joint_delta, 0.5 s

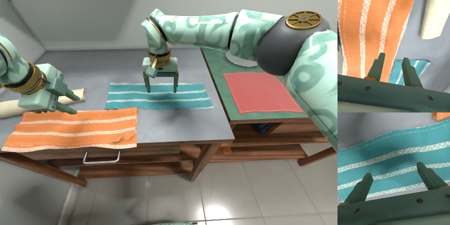R joints 117 0 -107 58 -103 97 -151, 625 2 823, -1 -1 -100, 6 100 -1, 92. L joints 103 68 -77 124 113 -101 -2, 520 280 866, 29 -9 -95, 96 2 29, 36. Torso joints 155. Base. Head -3 52. Camera 230 -4 1178, 61 -3 -79, -5 -100 0

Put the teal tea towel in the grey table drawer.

R475456497440499487485500 L495516504516493509495500 E500500
